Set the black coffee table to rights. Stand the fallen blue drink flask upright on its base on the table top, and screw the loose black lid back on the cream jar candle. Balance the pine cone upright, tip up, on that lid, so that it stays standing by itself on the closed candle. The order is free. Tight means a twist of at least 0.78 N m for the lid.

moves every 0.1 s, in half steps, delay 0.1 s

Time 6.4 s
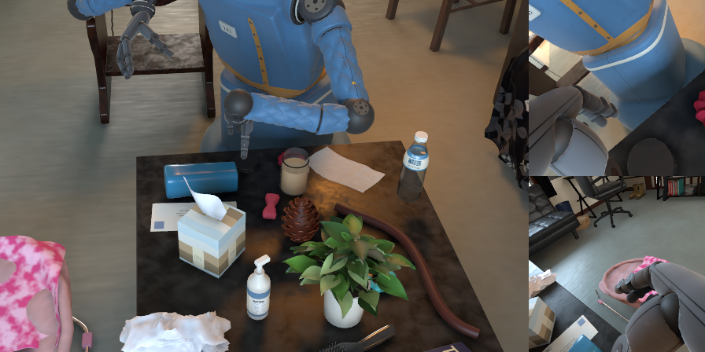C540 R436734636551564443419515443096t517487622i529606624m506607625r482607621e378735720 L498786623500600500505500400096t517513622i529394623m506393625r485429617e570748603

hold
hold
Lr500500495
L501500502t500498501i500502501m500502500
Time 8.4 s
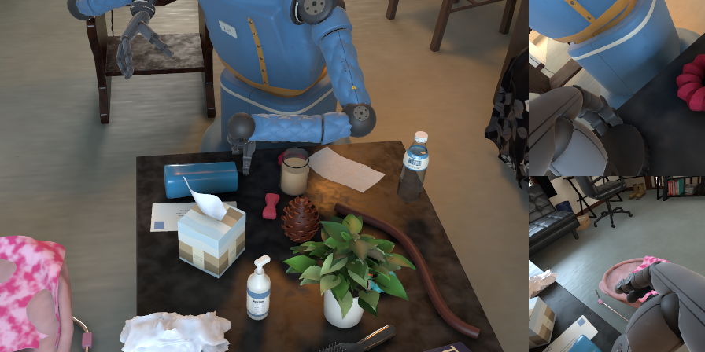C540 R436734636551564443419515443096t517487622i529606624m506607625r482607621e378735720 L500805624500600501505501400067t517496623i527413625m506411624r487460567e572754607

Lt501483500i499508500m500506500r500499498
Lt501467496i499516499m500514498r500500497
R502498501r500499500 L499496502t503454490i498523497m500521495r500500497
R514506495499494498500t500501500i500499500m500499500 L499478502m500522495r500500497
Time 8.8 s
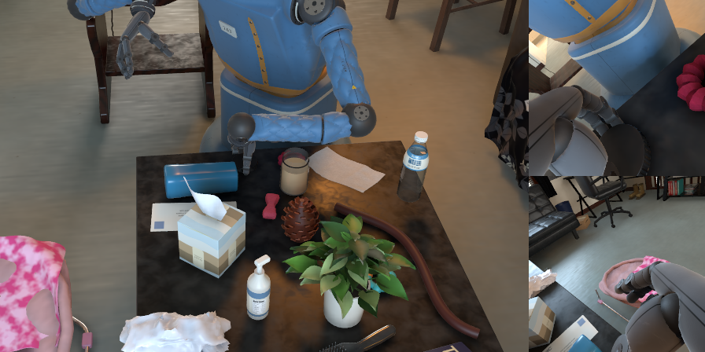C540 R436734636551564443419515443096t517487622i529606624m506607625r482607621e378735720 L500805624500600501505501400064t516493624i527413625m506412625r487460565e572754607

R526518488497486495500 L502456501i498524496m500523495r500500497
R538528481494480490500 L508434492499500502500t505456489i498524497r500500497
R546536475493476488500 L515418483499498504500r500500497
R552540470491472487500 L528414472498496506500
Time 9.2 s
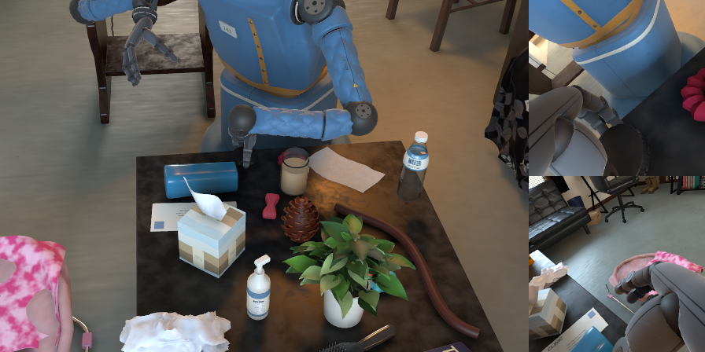C540 R442738633559561447425517436096t517488622i529605624m506606625r482606621e380740720 L501796624499600500505500400063t515492624i527414625m506412624r487460562e573751606

R552540470489470487500e519538507 L539418463498496506500r500499497
R551536472487472486500e519536505 L547426457498496506500
R551534472485472486500e520536501 L552430452499494504500
R551534472483474485500e523536498 L559438450499492502500r500499499
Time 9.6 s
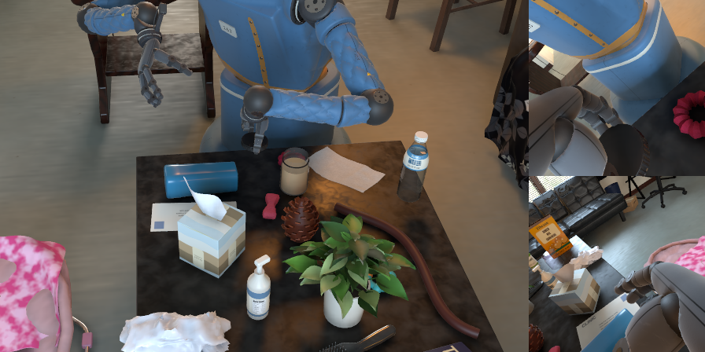C540 R453746627575551458443518420096t517488622i529605624m506606625r482606621e384748721 L509779616495600499508499400063t515492624i527414625m506412624r487459558e582740604

R549532474483474485500 L566448449501488498500
R548528476481476485500 L569464452502488494500
R546526475479478484500 L567482458502488492500
R548524476479480484500 L554496469502488492500
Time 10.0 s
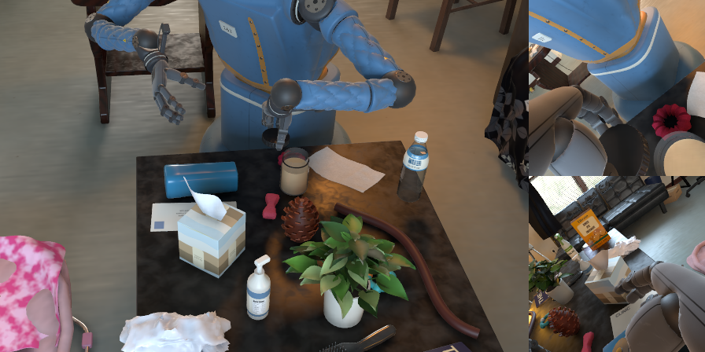C540 R466754620589535470464511407096t517488622i529605624m506606625r482606621e390756719 L524768603496600499517499401063t515492624i527414625m506412624r487458557e597727607

R544520477481484487500 L539502479502492494500
R532516482484492489500 L519502491501496496500
R524510488488498491500
R514504495493500494500
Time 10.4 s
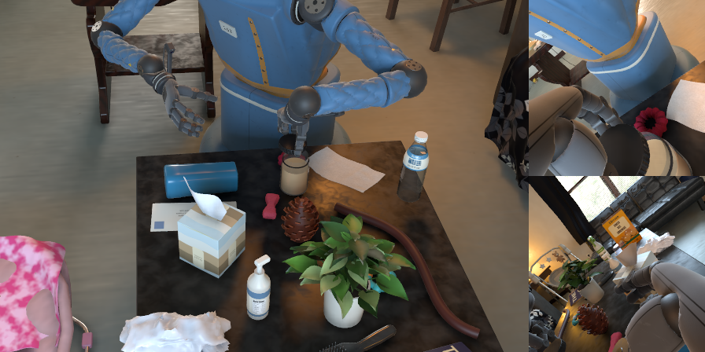C540 R474758616594524475474502403096t517488622i529605624m506606625r482606621e394758716 L531768599499600500522500402063t515492624i527414625m506412624r487458557e600724609

hold
L501496502
R499498502500500500500 Lt506456489r500499499
hold
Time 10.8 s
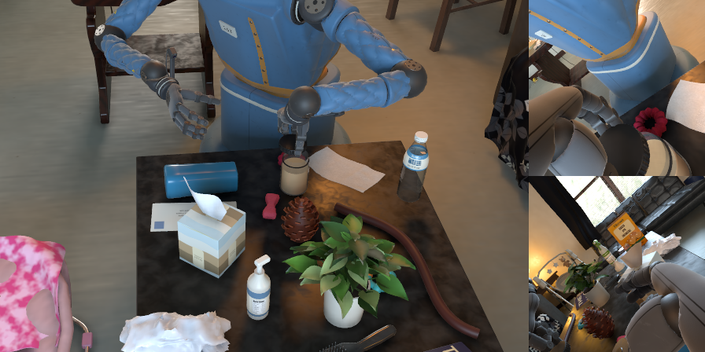C540 R476759615594521475474500403096t517488622i529605624m506606625r482606621e396760715 L532768599500600500522500402063t515492624i527414625m506412624r487458557e600724609

hold
hold
hold
R501494502
R501494504 L497496503
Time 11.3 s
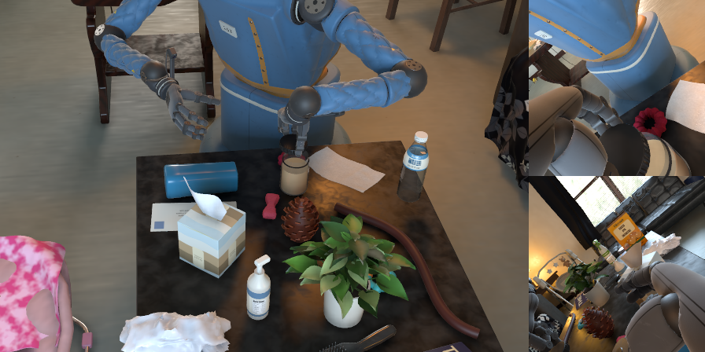C540 R476759615594521475474500403096t517488622i529605624m506606625r482606621e396760715 L532768599500600500522500402063t516492624i527414625m506412624r486457556e600724609

R501494504
hold
hold
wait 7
L512510503
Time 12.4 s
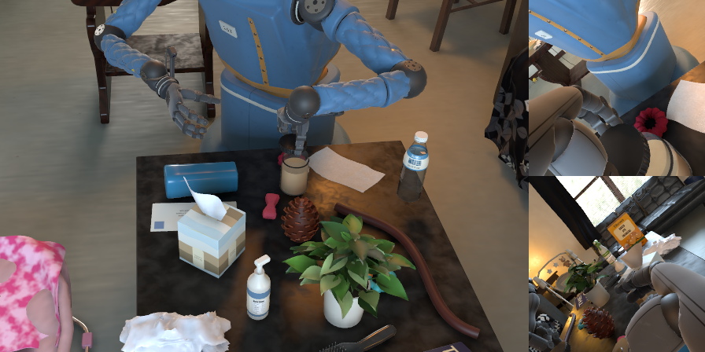C540 R476758615594521475474500403096t517488622i529605624m506606625r482606621e396760715 L531768599500600500522500402063t516492624i527414625m506412624r486457556e599724609

L519522505
L517524507
L509520505
L503510503
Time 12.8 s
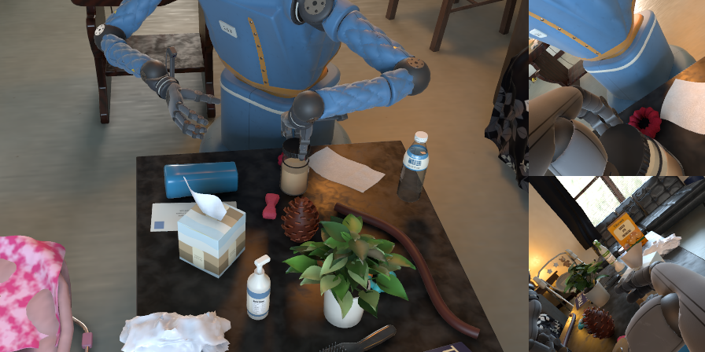C540 R476758615594521475474500403096t517488622i529605624m506606625r482606621e396760715 L534773600500600500522500402063t516492624i527414625m506412624r486457556e602723611

hold
hold
hold
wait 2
L500504506
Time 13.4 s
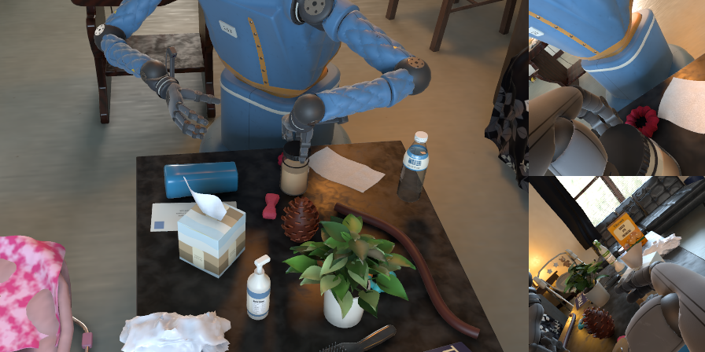C540 R476758615594521475474500403096t517488622i529605624m506606625r482606621e396760715 L534774600500600500522500402063t516492624i527414625m506412624r486457556e602723611

L501508511
L502510509
L501508504
L499508502
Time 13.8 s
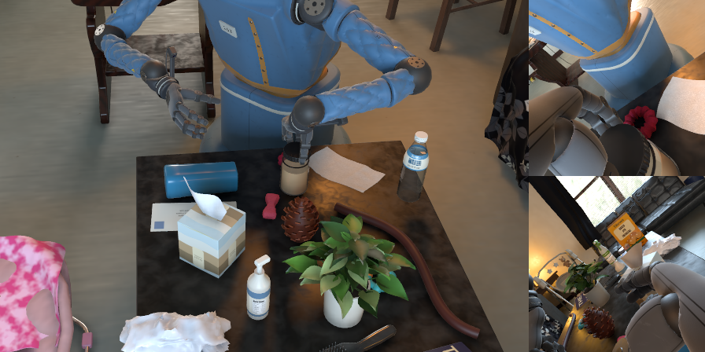C540 R476758615594521475474500403096t517488622i529605624m506606625r482606621e396760715 L535777601500600500522500402063t516492624i527414625m506412624r486457556e602723611

L499508502
L499510502
L499510502
hold
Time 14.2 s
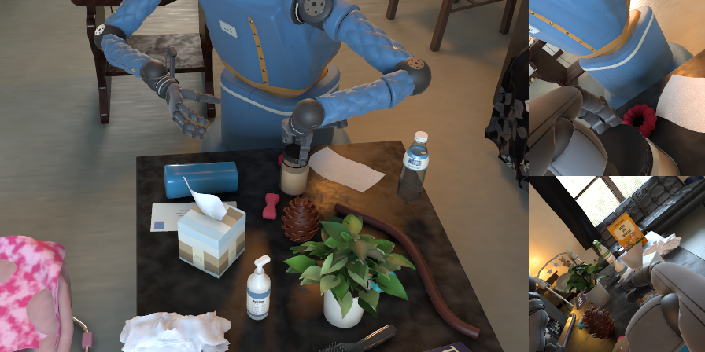C540 R476758615594521475474500403096t517488622i529605624m506606625r482606621e396760715 L534778601499600500522500402063t517492624i527414625m506413624r486457556e602724611

L501506502
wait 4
L501502502
L499498502
L499494502
L498492501
L498496501
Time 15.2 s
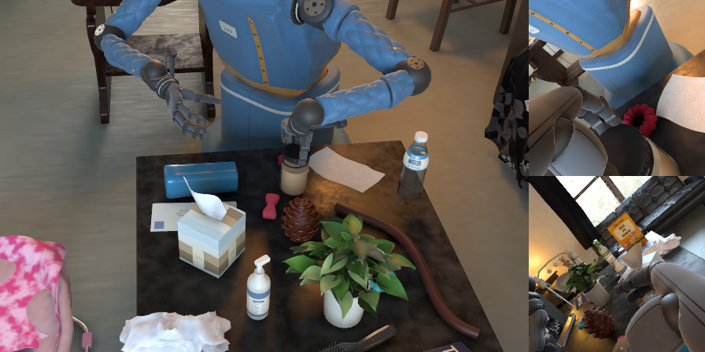C540 R476759615594521475474500403096t517488622i529605624m506606625r482606621e396760715 L534778601499600500522500402063t517492624i527414625m506413624r486457556e602724611

L498500501
L499502502
L501504502
L501504502
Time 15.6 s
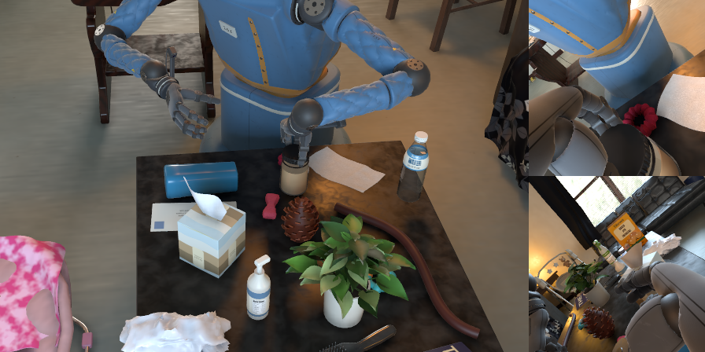C540 R476758615594521475474500403096t517488622i529605624m506606625r482606621e396760715 L534778601500600500522500402063t517492624i527414625m506412624r486457556e602724611

L499504502
L499502502
hold
hold
hold
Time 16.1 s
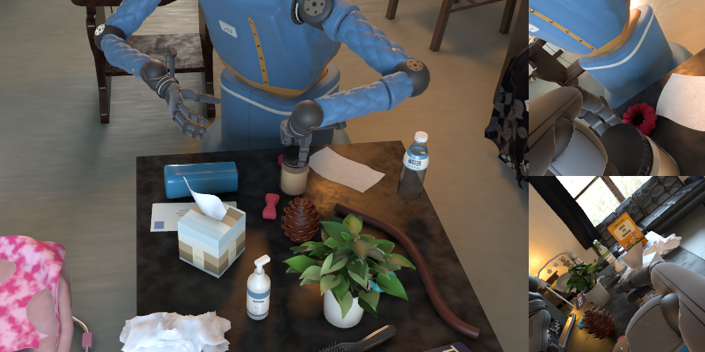C540 R476758615594521475474500403096t517488622i529605624m506606625r482606621e396760715 L534779601500600500522500402063t517492624i527414625m506412624r486457556e602725611

hold
Lt503456489
hold
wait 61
L499502502498516499500
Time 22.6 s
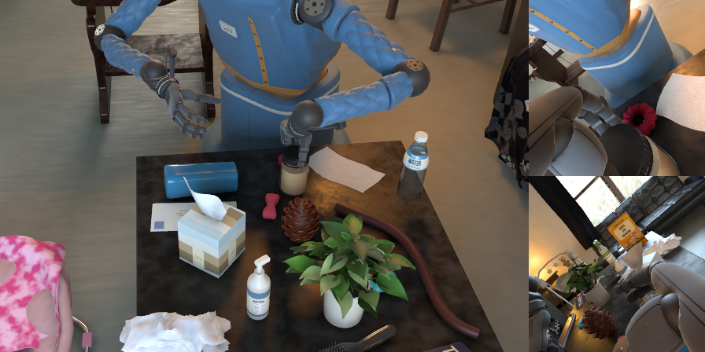C540 R476758615594521475474500403096t517488622i529605624m506606625r482606621e396760715 L534779601500600500522500402063t516492624i527414625m506412624r486457556e602725611

L499502502498532499500
L499502502500548500500
L501502502498560499500e454532477
L499502502498570499500e453514473
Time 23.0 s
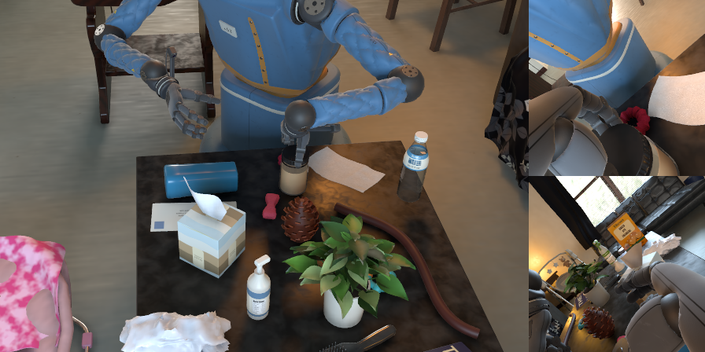C540 R476758615594521475474500403096t517488622i529605624m506606625r482606621e396760715 L534779601500600501501501400063t516492624i527414625m506412624r486457556e597729609

L500502500498576499500e453496468
L500502500498580499500e456486470
L500502500498580499500e460474471
L500502500498580499500e464462472
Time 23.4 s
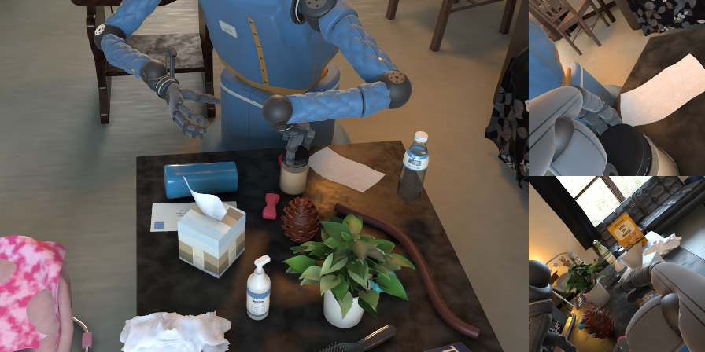C540 R476758615594521475474500403096t517488622i529605624m506606625r482606621e396760715 L534779601500600501448500415063t515492623i527414625m506412624r486457556e589728603

L500502500498580499500e468458475
L500502500498580499500e470462479
L499502502500578500500e473468484
L499502502500578500500e482472489
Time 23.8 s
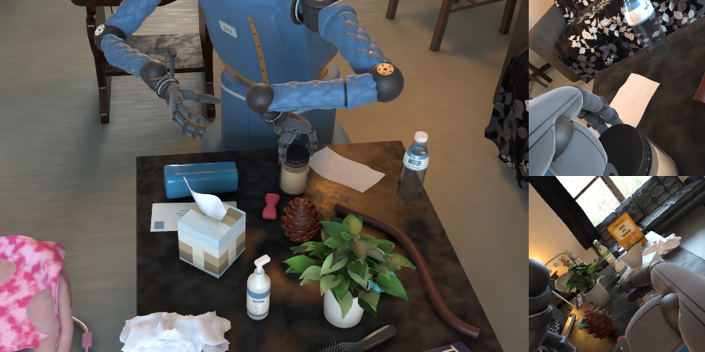C540 R476758615594521475474500403096t517488622i529605624m506606625r482606621e396760715 L534779601500600500409500459063t515492623i527414625m506412624r486457556e582720598

L500502500499580502500e489476493
L499502502499580502500e495466495
L499502502500578500500t506456489e495460496
L499502502500570500500e500466500
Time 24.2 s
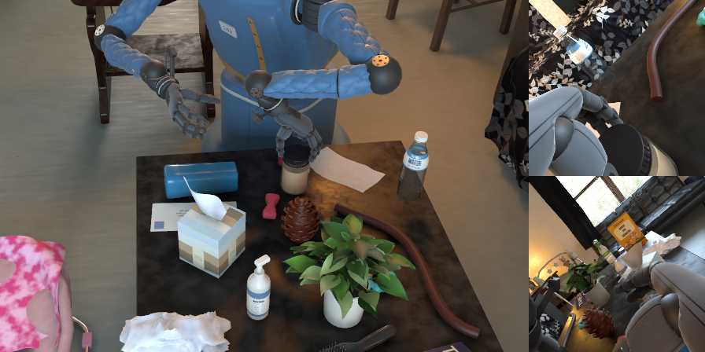C540 R476759615594521475474500403096t517488622i529605624m506606625r482606621e396760715 L534779601500600500401500516063t515492623i527414625m506412624r486457556e580713596

L499502502500556500500
L498502501499534502500
hold
hold
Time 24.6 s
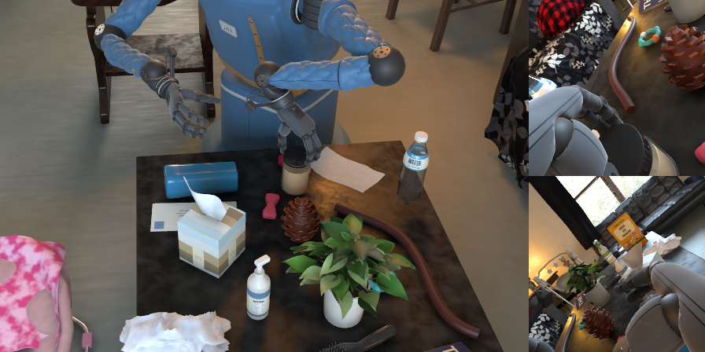C540 R476758615594521475474500403096t517488622i529605624m506606625r482606621e396760715 L534779601500600499416501554062t516492624i527414625m506412624r486457556e582708597

hold
L499498504t502475497i499514500m500513499
L499496504t500498500i500501500m500501500
Lt500501500i500499500m500499500
Lt500501500i500499500m500499500
Lt500501500i500499500m500499500
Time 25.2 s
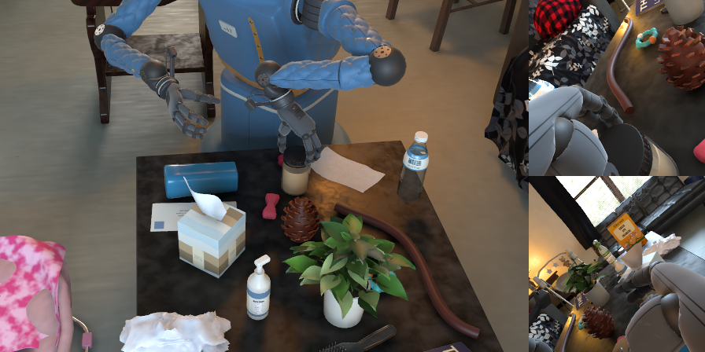C540 R476758615594521475474500403096t517488622i529605624m506606625r482606621e396760715 L533779601500600500416500555068t516495623i527411625m506409624r486457556e582708597

Lt500502500i500498500m500498500
Lt500509499i501493500m500493500r500501503
L499496502500498500500t501511500i501488500m500487500r500501505
L500496500500480500500t501507500i501492500m500492500r500501505
L502498501500460500500i500499500m500498500r500501505
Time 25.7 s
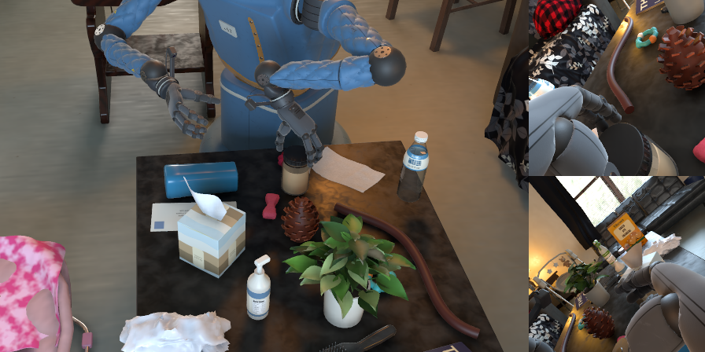C540 R476758615594521475474500403096t517488622i529605624m506606625r482606621e396760715 L533779601500600500415500553088t517504623i528401625m506399624r487458560e582708597

L501498502500438500500t500499500i500503500m500503500r500501505e476488489
L499496502500420500500m500504500r500501504e476482489
L500496500500412500500i500501500r500501503
L502496501500412500500
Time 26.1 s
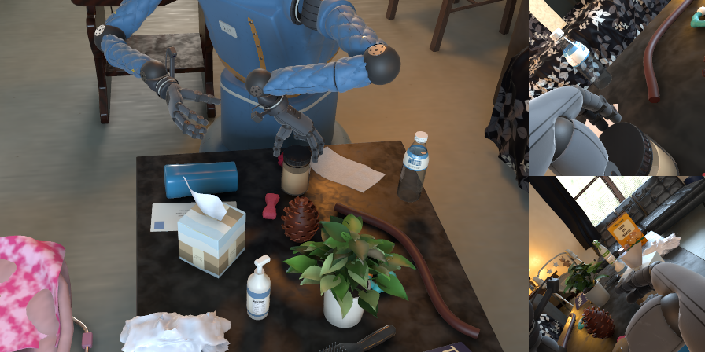C540 R476759615594521475474500403096t517488622i529605624m506606625r482606621e396760715 L533779601500600500400500504085t517504623i528403625m506402624r487459566e578706595

L502496501500412500500e510502503
L501498502502412501500
L501498502500412500500
L501498502500414500500
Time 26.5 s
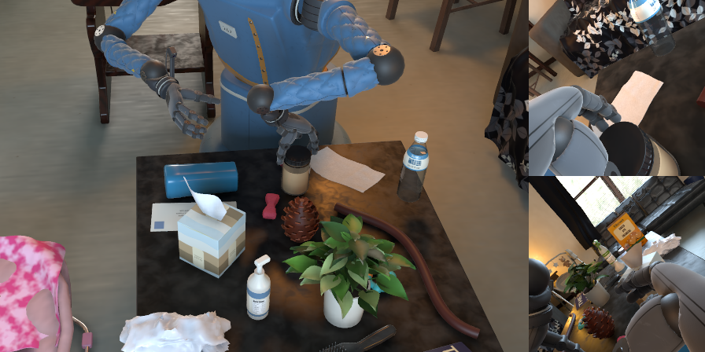C540 R476758615594521475474500403096t517488622i529605624m506606625r482606621e396761715 L534779601500600500420500440085t517504623i528403625m506402624r487460567e581707596

L501496502500414500500
L501496502500412500500
L501498502499412502500
L501498502499416502500t500496500i500502500m500503500
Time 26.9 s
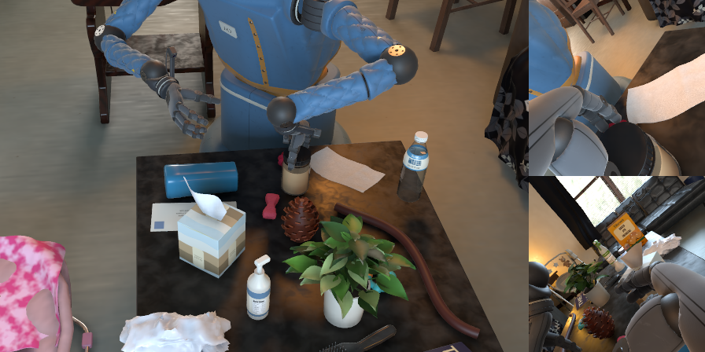C540 R476758615594521475474500403096t517488622i529605624m506606625r482606621e396761715 L534779601500600500475500403085t517504623i528403625m506402624r487460567e590709601

L501496502500432500500t500494500i500504500m500505500
L499496502500450500500t500494500i500504500m500505500
L499496502500474500500t500494500i500504500m500505500
L501496502500492500500t500494500i500504500m500505500
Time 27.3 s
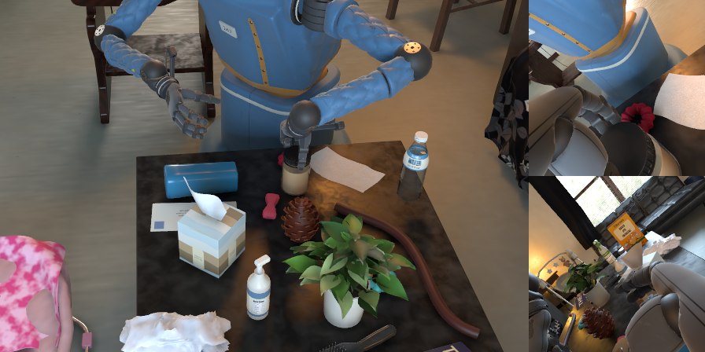C540 R476758615594521475474500403096t517488622i529605624m506606625r482606621e396761715 L534779601500600500522500402073t517497623i528408625m506408624r487460567e600711608

Lt500494500i500504500m500505500
Lt500499500i500504500m500505500
Lt500492500i500503500m500503500
L499498502t501475498i499511500m500511499r500500498
L499500502t503459493i499518500m500518497r500500497
L499502502500504500500t503456490i498522499m500521496r500500497
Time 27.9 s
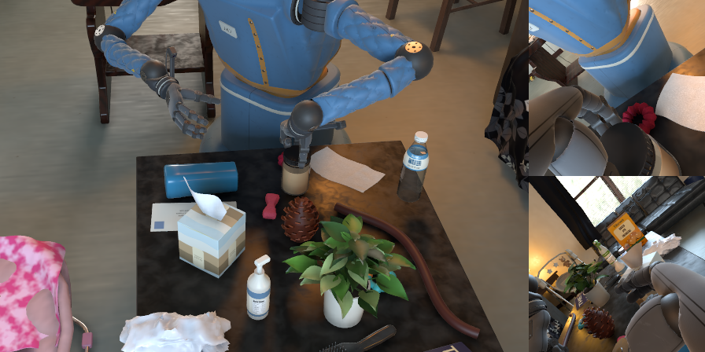C540 R476758615594521475474500403096t517488622i529605624m506606625r482606621e396760715 L534779601500600500522500403064t517492623i527411625m506412624r487460566e601711608

L499502502500524500500t504455489i498523498m500523495r500500497
L499502504500546500500r500500497e458494470
L501502502500566500500r500500497
L501502502500582500500i498523498r500500497
